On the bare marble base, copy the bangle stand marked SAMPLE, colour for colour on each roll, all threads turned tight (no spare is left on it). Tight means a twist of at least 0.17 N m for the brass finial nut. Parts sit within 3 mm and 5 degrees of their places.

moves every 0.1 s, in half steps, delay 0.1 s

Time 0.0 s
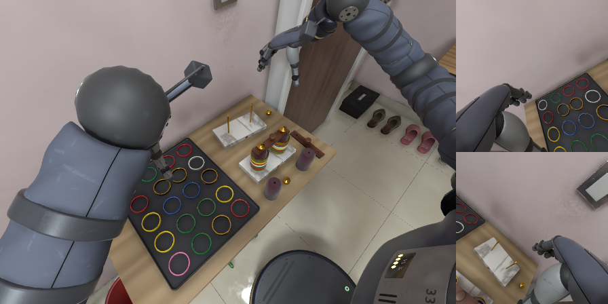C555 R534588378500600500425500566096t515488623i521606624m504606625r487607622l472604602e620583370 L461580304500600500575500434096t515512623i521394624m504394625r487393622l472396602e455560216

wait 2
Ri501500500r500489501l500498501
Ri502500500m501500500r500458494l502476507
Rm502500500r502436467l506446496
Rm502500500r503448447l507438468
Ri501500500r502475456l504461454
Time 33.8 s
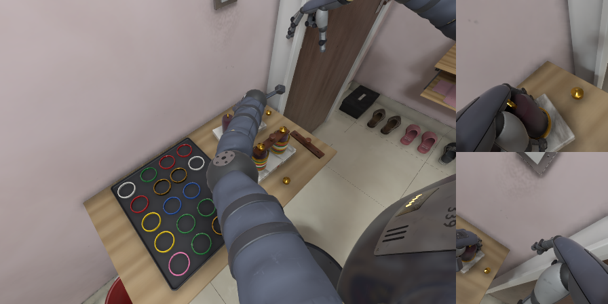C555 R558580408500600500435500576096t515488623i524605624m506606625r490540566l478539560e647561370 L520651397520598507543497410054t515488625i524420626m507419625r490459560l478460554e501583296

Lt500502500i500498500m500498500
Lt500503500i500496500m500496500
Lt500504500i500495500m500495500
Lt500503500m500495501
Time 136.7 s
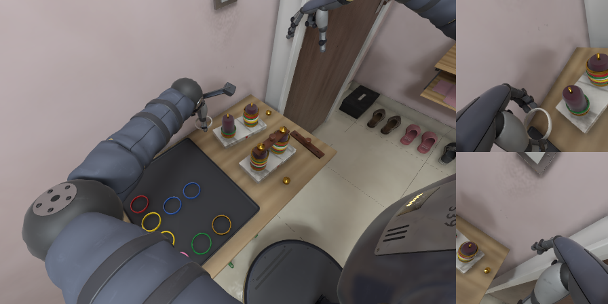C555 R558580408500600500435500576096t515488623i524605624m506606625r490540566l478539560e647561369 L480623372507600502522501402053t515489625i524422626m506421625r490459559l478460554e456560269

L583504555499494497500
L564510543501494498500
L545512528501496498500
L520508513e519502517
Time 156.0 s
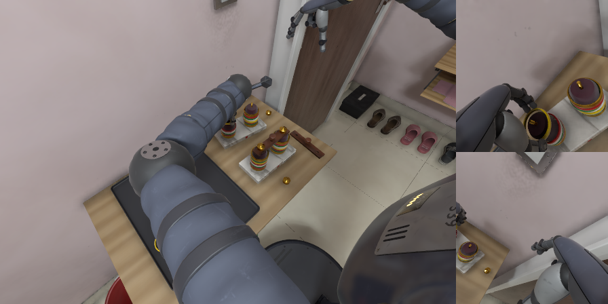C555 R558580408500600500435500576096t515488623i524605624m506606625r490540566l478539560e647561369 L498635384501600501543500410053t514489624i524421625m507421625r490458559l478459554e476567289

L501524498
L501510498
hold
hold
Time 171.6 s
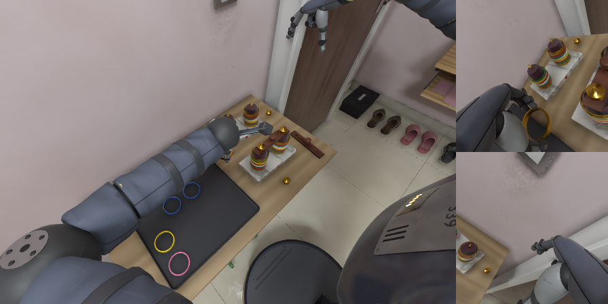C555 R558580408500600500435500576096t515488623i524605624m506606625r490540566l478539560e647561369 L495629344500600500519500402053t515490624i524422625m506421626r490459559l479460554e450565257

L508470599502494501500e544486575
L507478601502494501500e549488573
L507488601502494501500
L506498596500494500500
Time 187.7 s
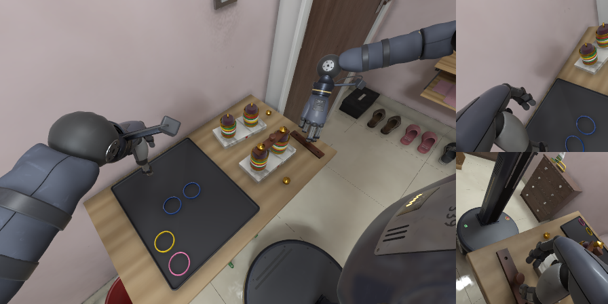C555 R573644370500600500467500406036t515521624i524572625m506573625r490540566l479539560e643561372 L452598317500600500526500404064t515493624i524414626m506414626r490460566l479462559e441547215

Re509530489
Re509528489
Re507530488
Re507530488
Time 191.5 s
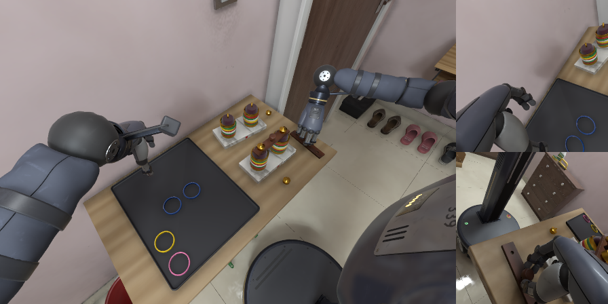C555 R573653371500600500467500406015t515530624i524560625m506560625r490540566l479539559e643595356 L452598317500600500526500404064t515493624i524414626m506414626r490460566l479462559e441548215

R500478500i499492498m500494498r500500497l501501497
R497456501500502500500r500500497
R485440504500510500500t501514496m500493497l500500498
R473430508500520500500t501515495i498491497r500500497l500500498
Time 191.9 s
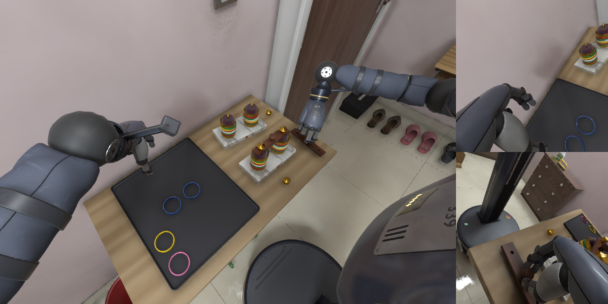C555 R573650371500600500466500406014t515532624i524561626m506561625r490540562l479540556e644593357 L452598317500600500526500404064t515493624i524414626m506414626r490460566l479462559e441548215

R461420514500528500500l500500498
R454416515500534500500t502516495m499493497r500501497l500501498
R452420516500536500500m499492497l500501498
R452428516500536500500
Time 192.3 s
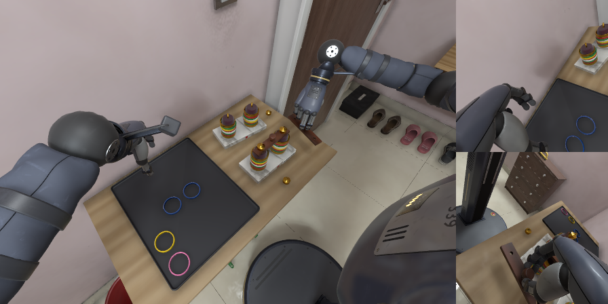C555 R564631374500600500448500414014t514532624i524560626m506560625r490540559l479540553e642590360 L452598317500600500526500404064t515493624i524414626m506414626r490460566l479462559e441548215

R451438518499536502500t503517495r500501498l500501499
R451450518499536502500i499491496l500501499
R452462516500536500500t502518494r499501499
R452470516500536500500i498490496m500492496r499502499
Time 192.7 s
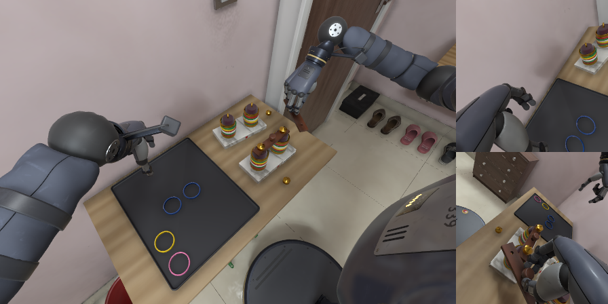C555 R554618377500600500427500432013t515532624i524560626m505560625r490542556l478541551e637589364 L452598317500600500526500404064t515493624i524414626m506414626r490460566l479462559e441548215

R452478516500536500500
R452482516502536501500t502518494
R452488516502534501500i498489497
R452492516499534502500
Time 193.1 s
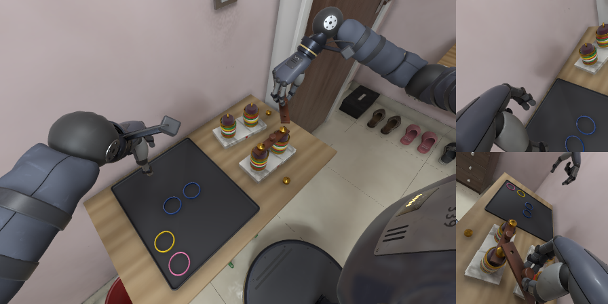C555 R543612381501600500411500454013t515532624i524561625m505560625r490543556l478542551e631589366 L452598317500600500526500404064t515493624i524414626m506414626r490460566l479462559e441548215

R451496518501536503500
R451500518502536501500
R452500516500536500500
R452502516500536500500
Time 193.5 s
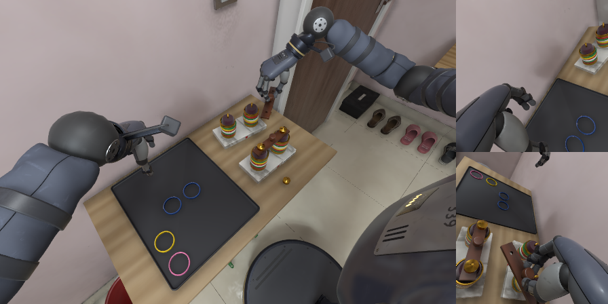C555 R532611385500600500402500480013t515532624i524560626m505560625r490543556l478542551e624591367 L452598317500600500526500404064t515493624i524414626m506414626r490460566l479462559e441548215

R452506516502536501500
R452506516502536501500
R452508516502536501500
R452512516502534501500
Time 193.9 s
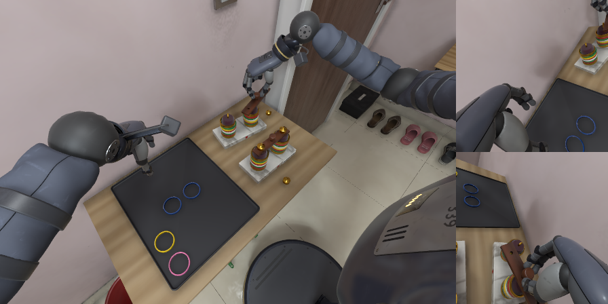C555 R521613389500600499400500507013t515532624i524560626m505560625r490543556l478542551e616592367 L452598317500600500526500404064t515493624i524414626m506414626r490460566l479462559e441548215

R452516516500534500500
R454518515500534500500
R465516511502526501500
R477512508502518501500
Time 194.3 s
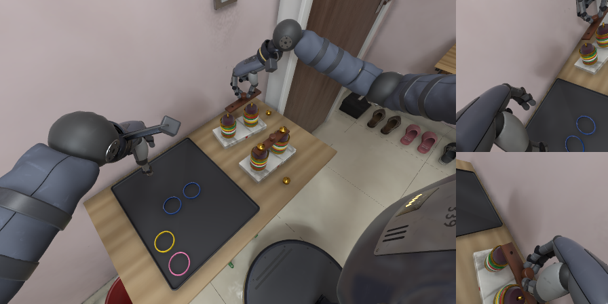C555 R511616393500600499406500533013t515532624i524560626m505560625r490543556l478542551e606595366 L452598317500600500526500404064t515493624i524414626m506414626r490460566l479462559e441548215

R489506504
hold
hold
R502506490500506500500
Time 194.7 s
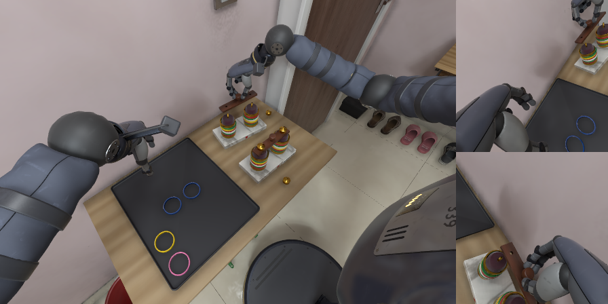C555 R507618394500600500409500541013t515532624i524560626m505560625r490543556l478542551e603595365 L452598317500600500526500404064t515493624i524414626m506414626r490460566l479462559e441548215

R505512483500510500500
R505512483500510500500
R505512489
R503512493500502500500
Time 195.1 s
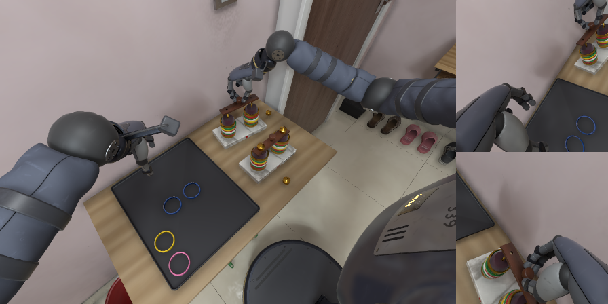C555 R508619391500600500411500546013t515532624i524560626m505560625r490543556l478542551e604597364 L452598317500600500526500404064t515493624i524414626m506414626r490460566l479462559e441548215

R501510498
R500508500
R500508500
hold
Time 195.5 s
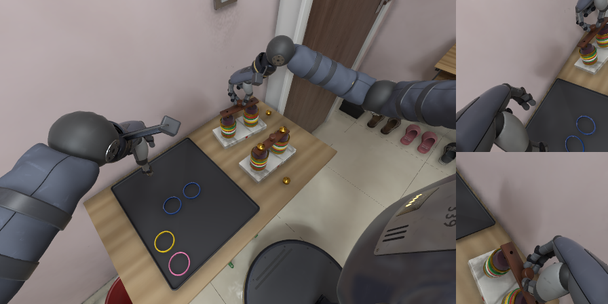C555 R509622390500600500412500547013t515532624i524560626m505560625r490543556l478542551e605598363 L452598317500600500526500404064t515493624i524414626m506414626r490460566l479462559e441548215

R501506498
hold
hold
R498506499
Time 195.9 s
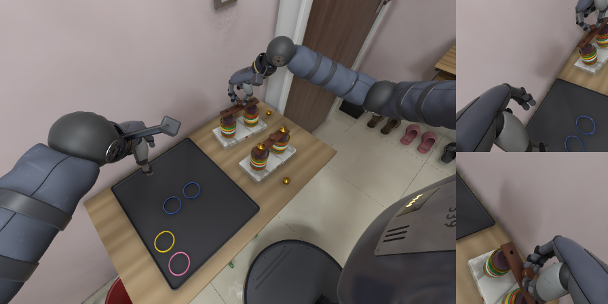C555 R509622390499600500412499547013t515532624i524560626m505560625r490543556l478542551e605599363 L452598317500600500526500404064t515493624i524414626m506414626r490460566l479462559e441548215

R498506499501498498500t502519493m500493497
R499506497
R499506497498500499500
R501506498498502499500
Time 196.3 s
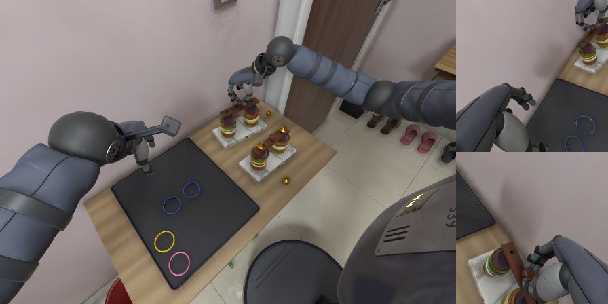C555 R508622390500600501411499546013t515532624i524560626m505560625r490543556l478542551e604598363 L452598317500600500526500404064t515493624i524414626m506414626r490460566l479462559e441548215

hold
R503506499501502498500
hold
R502506501498498499500
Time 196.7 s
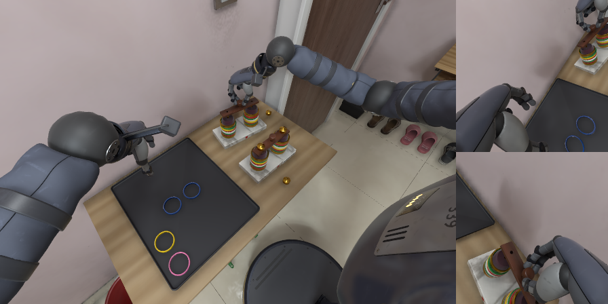C555 R509622390500600501412499548013t514532624i524560626m505560625r490543556l478542551e605599363 L452598317500600500526500404064t515493624i524414626m506414626r490460566l479462559e441548215

R502506501498496499500
R499506502i498488496
hold
hold
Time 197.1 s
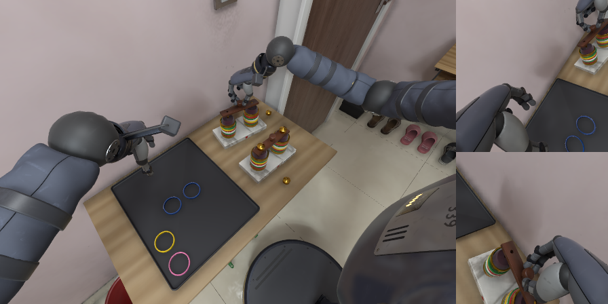C555 R509622391500600500412500547013t514532624i524560626m505560625r490543556l478542551e605599363 L452598317500600500526500404064t515493624i524414626m506414626r490460566l479462559e441548215

R497502497500502500500
R497502497
R498502495500502500500
R498502495500500500500
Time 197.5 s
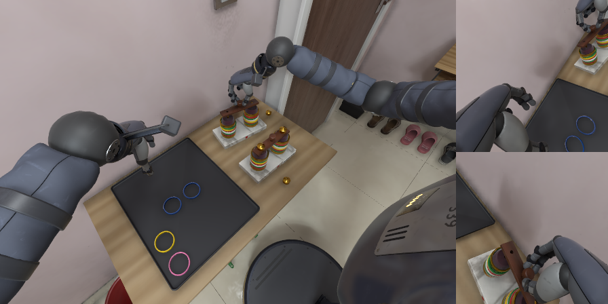C555 R509622391500600500412500548013t514532624i525560626m505560625r490543556l478542551e604599363 L452598317500600500526500404064t515493624i524414626m506414626r490460566l479462559e441548215

hold
R499502497500498500500
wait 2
R498502499500498500500
R496502498
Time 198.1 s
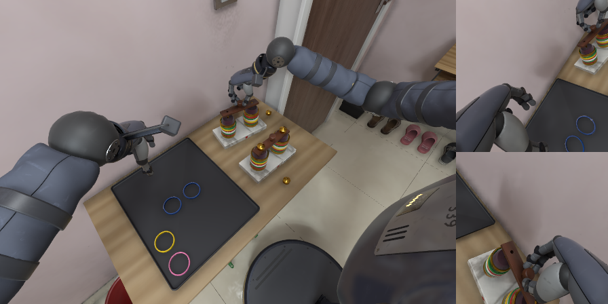C555 R509622390500600500412499548013t514532624i525559626m505560625r490543556l478542551e605599363 L452598317500600500526500404064t515493624i524414626m506414626r490460566l479462559e441548215

R497502497
R498502495t504519494
hold
R500502496499502497500
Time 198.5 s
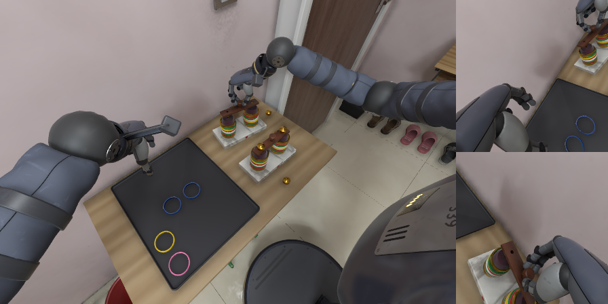C555 R509622390499600500412499547013t514532624i525559626m505560625r490543556l478542551e605599363 L452598317500600500526500404064t515493624i524414626m506414626r490460566l479462559e441548215

R502502496
R501502498500500500500
R501498503500498500500
R500498504500496500500
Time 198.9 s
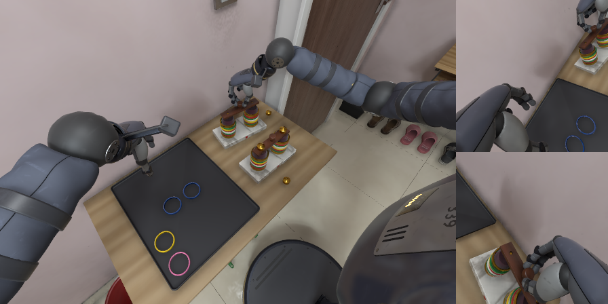C555 R509623390500600500412500548013t515532624i525560626m505560625r490543556l478542551e605599362 L452598317500600500526500404064t515493624i524414626m506414626r490460566l479462559e441548215

R498498504
R497500503
R496500500500502500500
R496498498
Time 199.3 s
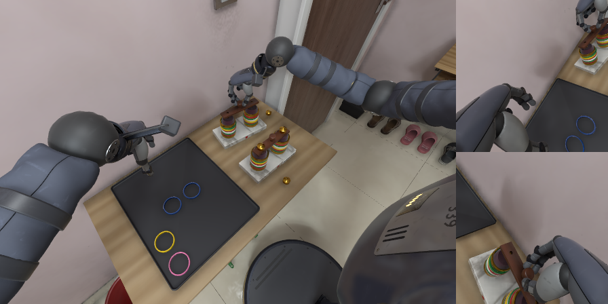C555 R509623390500600500411500546013t515532624i525560626m505560625r490543556l478542551e604599363 L452598317500600500526500404064t515493624i524414626m506414626r490460566l479462559e441548215

R499498497502502501500i497488495m501494498
hold
R500500496
R502500496
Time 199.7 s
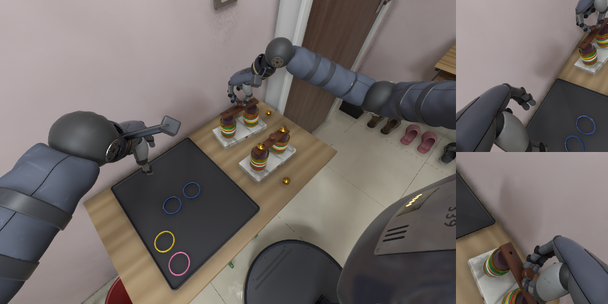C555 R508623390500600501412500548013t515532624i524559625m506560625r490543556l478542551e604599363 L452598317500600500526500404064t515493624i524414626m506414626r490460566l479462559e441548215

R501500498
R499500502
hold
hold
